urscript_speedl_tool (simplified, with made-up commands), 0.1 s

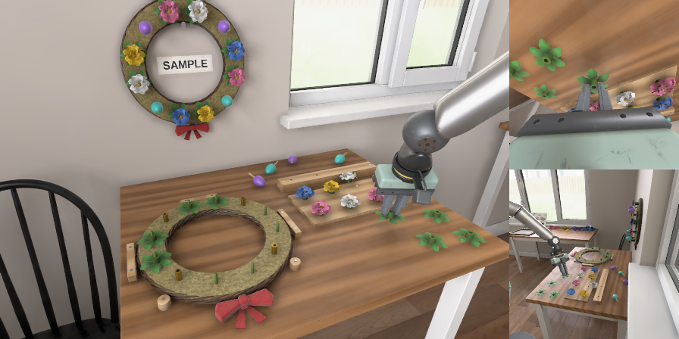R 311 399 597, 3 94 33, -100 1 6, 14. Base. Camera 454, 0 45 89, 100 0 0

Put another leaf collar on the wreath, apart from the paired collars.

speedl(in_tool([0.087, 0.232, -0.077, -0.22, 0.11, -0.78]), a=5)
rq_move(255)
set_base([0.000, 0.000, 0.00])
